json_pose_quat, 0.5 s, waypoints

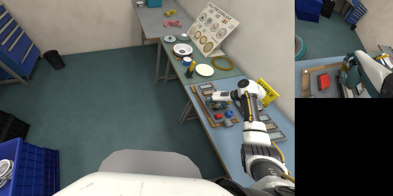R 478 -376 61, 0 -1 -100, 45 89 0, 8, tips 17 30 106, 22 62 108, 7 44 65, -10 40 58, -21 40 52. Base. Camera 65 -1 709, 57 4 -82, 7 -100 0
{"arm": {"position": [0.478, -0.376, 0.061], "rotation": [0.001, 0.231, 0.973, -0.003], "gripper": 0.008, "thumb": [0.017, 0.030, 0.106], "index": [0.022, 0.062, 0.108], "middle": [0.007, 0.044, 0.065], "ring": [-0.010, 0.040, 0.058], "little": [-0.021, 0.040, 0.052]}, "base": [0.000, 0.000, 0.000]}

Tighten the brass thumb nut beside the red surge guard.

{"arm": {"position": [0.476, -0.375, 0.062], "rotation": [0.001, 0.344, 0.939, 0.000], "gripper": 0.000, "thumb": [0.019, 0.046, 0.098], "index": [0.021, 0.046, 0.098], "middle": [0.007, 0.045, 0.063], "ring": [-0.010, 0.042, 0.056], "little": [-0.021, 0.041, 0.051]}, "base": [0.000, 0.000, -0.001]}
